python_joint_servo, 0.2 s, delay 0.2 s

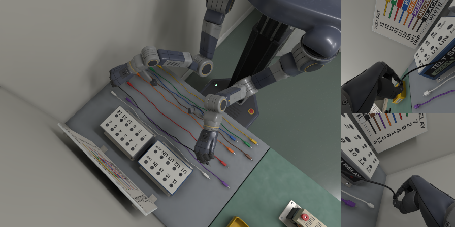R joints -17 41 36 93 -31 -63 -31, 616 -370 160, 23 -52 -82, 95 -6 30, 0, tips 15 36 124, 16 57 126, 6 45 62, -10 43 56, -22 42 51. L joints -41 38 26 91 -57 -71 3, 606 168 160, 27 52 -81, -93 -8 -36, 0, tips 14 -37 124, 16 -58 126, 7 -45 63, -10 -42 56, -22 -42 51. Torso joints 615. Base. Camera 765 182 1082, -22 -26 -94, -68 73 -5
right.servo_j([-0.301, 0.716, 0.636, 1.629, -0.532, -1.102, -0.544])
right.gripper.move(0.000)
right.move_thumb(0.015, 0.036, 0.124)
right.move_index(0.016, 0.057, 0.126)
right.move_middle(0.006, 0.045, 0.062)
right.move_ring(-0.010, 0.043, 0.056)
right.move_little(-0.022, 0.042, 0.051)
left.servo_j([-0.717, 0.665, 0.462, 1.591, -0.996, -1.231, 0.049])
left.gripper.move(0.000)
left.move_thumb(0.014, -0.037, 0.124)
left.move_index(0.016, -0.058, 0.126)
left.move_middle(0.007, -0.045, 0.063)
left.move_ring(-0.010, -0.042, 0.056)
left.move_little(-0.022, -0.042, 0.051)
torso.move(0.615)
base.move(0.000, 0.000, 0.000)

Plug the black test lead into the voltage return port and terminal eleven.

right.servo_j([-0.304, 0.873, 0.682, 1.591, -0.483, -1.206, -0.412])
right.move_thumb(0.018, 0.051, 0.119)
right.move_index(0.019, 0.041, 0.120)
right.move_middle(0.006, 0.044, 0.063)
right.move_ring(-0.011, 0.044, 0.055)
left.servo_j([-0.734, 0.794, 0.488, 1.551, -0.947, -1.244, 0.226])
left.move_thumb(0.018, -0.054, 0.118)
left.move_index(0.019, -0.040, 0.119)
left.move_ring(-0.011, -0.042, 0.056)
left.move_little(-0.021, -0.041, 0.051)
